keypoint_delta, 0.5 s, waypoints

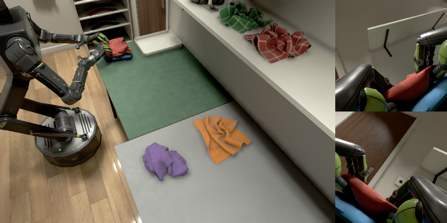R -419 926 1373, 58 48 66, 31 -88 36, 4, tips 16 32 126, 25 51 126, 3 51 128, -13 48 122, -28 49 109. L -449 927 1454, 86 48 -17, -47 88 9, 7, tips 18 -31 125, 23 -53 126, 3 -52 128, -12 -48 122, -27 -49 109. Base. Camera 1803, 0 76 65, 100 0 0

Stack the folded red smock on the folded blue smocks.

R495496491496496507492504505t503533486i494483493m502489493r500500500l500501500 L490496492503494503497506505t500470489i497518492m502512493r500501500l500500500 B500500500
